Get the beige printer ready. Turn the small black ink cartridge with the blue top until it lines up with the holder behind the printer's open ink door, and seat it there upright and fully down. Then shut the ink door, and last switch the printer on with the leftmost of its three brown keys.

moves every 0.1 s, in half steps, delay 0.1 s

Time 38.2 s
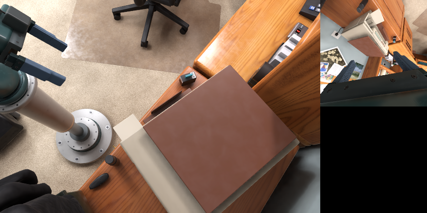C572 R456607307569571484477543587110

hold
R505506504496496502500
R513516507490488503494
R525532516483474507500
R540546524472460512489
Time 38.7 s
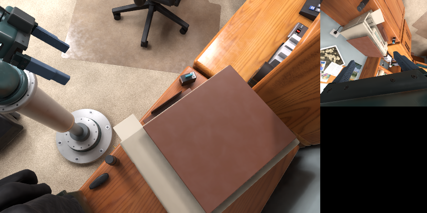C572 R458610309569571486468547582110

R553558533463448513500
R557566537461442513495
R557570537459440512500
R559570535459440512495
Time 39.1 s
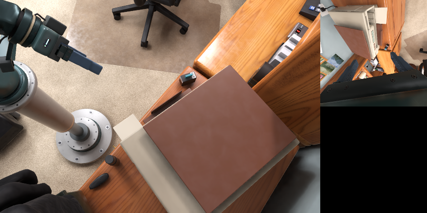C572 R470623316566575492438561549094

R560568536459438510500
R560566536460438508495
R557568537459438505500
R557568537459438502495
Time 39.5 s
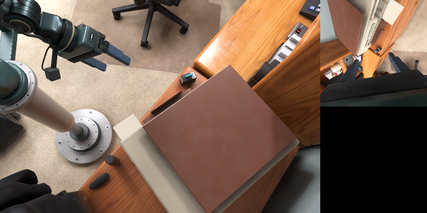C572 R482637323564577498423564500084

R560568536460438501500
R560568536460436501495
R560568536460436498500
R560566536459438495495
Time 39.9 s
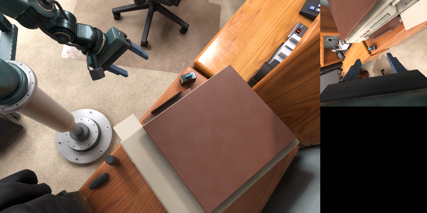C572 R494651330563578504434556450074

R561566535459438492500
R560568536459438492495
R560570533460438491500
R558572532459438488496
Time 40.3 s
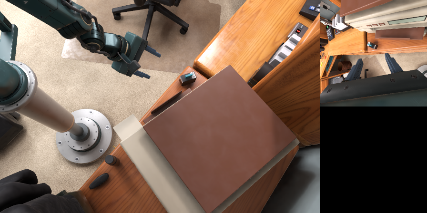C572 R506665337564576510466539414064

R557578527459440485500
R557586524461440482500
R551592515464446479500
R544592504469454478500
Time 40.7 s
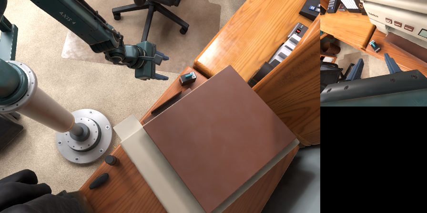C572 R517682342568572516508515401060

R532576501476464482500
R521554498482476487497
R512530501490486493497
R506512499495494496497
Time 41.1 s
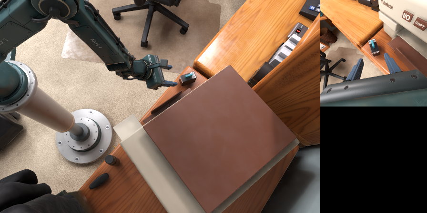C572 R522694342571567520527500404057

R501502498
hold
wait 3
R509508501502500497500
R518520503503500492496
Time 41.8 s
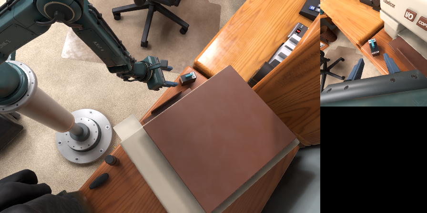C572 R522694342571567520528500404057

R532536503505498486500
R540546507506496482500
R543544506505498484500
R539532508504500488500
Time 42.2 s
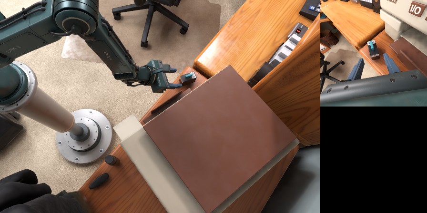C572 R529702343577559524529500404053

R531522508503500492500
R524516508502500494500
R514508505
hold
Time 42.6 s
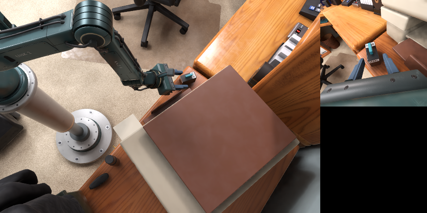C572 R535706344580554524529500404053

R500500500
R500500500500500500465
hold
hold
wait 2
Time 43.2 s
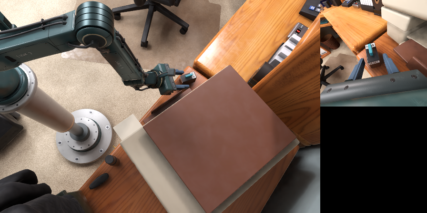C572 R535706345580554524529500404036

hold
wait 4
R500484500500502500500
R500464500500506500500
R499438502500510500500
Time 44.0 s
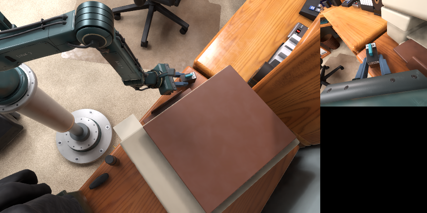C572 R535704345581554524528500404029

R496420502500514500500
R496412499500516500500
R492416497500516500500
R487436488500518500500
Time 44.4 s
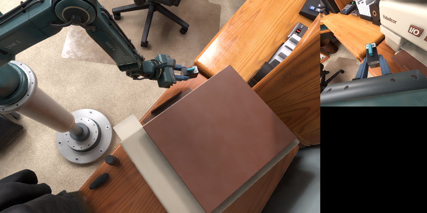C572 R535689345582554516519500402029

R479456478500522500500
R466478465500526500500
R454488454500532500500
R444492445500536500500
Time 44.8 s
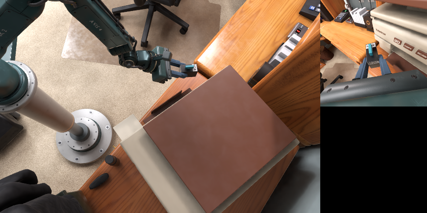C572 R529681339584555503503500400029

R440492439500540500500
R437492437500540500500
R435494436500542500500
R434496435498542499500
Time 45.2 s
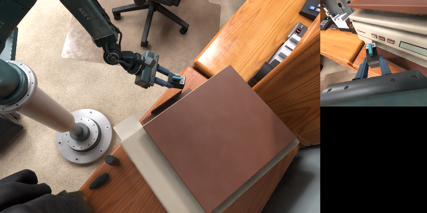C572 R517679327582555481477501403029

R432498434497542500500
R430500432499542502500
R426504432500542500500
R423510429500542500500
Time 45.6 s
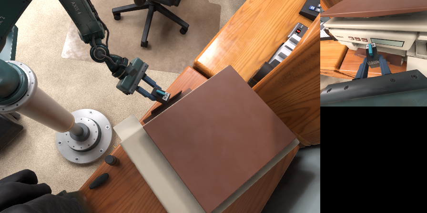C572 R503678314572555458450500413029

R423512429500540500500
R421516428500540500500
R425518433500536500500
R440516449500528500500
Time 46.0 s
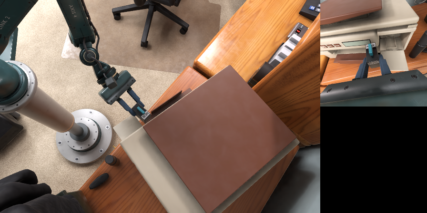C572 R487681300559555440428500430029

R459510465500520500500
R478506482
hold
hold
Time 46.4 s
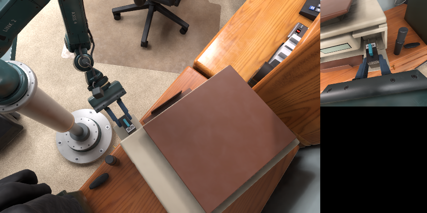C572 R480683294551555434421500439029

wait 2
R505500496
R513500489
R520502480498502499500
R524502470
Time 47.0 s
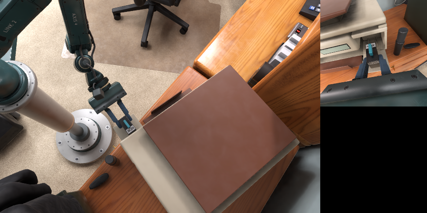C572 R482683292551555434421500439029

R530502462502500501500
R530502458
R532500459505500504500
R528502461508500506500
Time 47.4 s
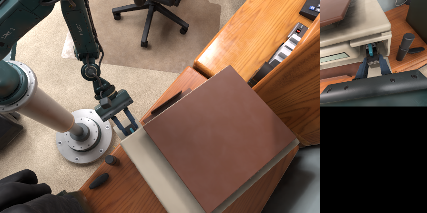C572 R487684285551555434420500439029

R527500466508500506500
R520502472506498505500
R514502481505500504500
R511502485503500502500
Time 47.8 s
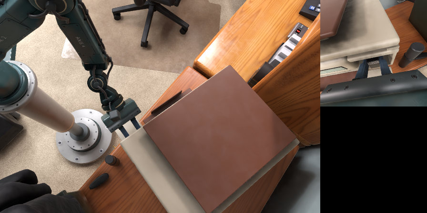C572 R492684278549560437421500439029

R509502491
R505502494498500499500
R500506497495500496500
R498508499490500493500
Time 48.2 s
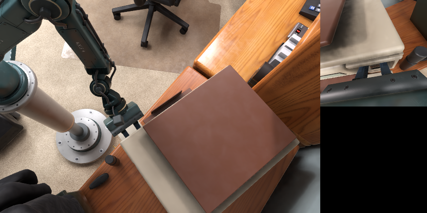C572 R494684277548561437421500439029

R500512500490500493500
R499514502494500495500
R499520502
R497524500
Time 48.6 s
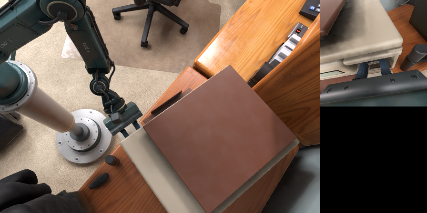C572 R493686277551555434420500439029

R497528500505500504500
R494528501
R494524501506500505500
hold
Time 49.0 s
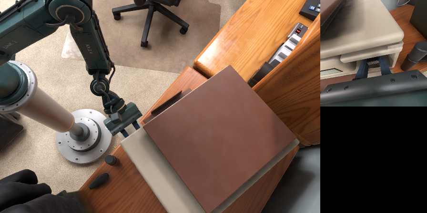C572 R493687277551554433421500439029

hold
R497512500503500502500
R500502500500500500517
R500500500
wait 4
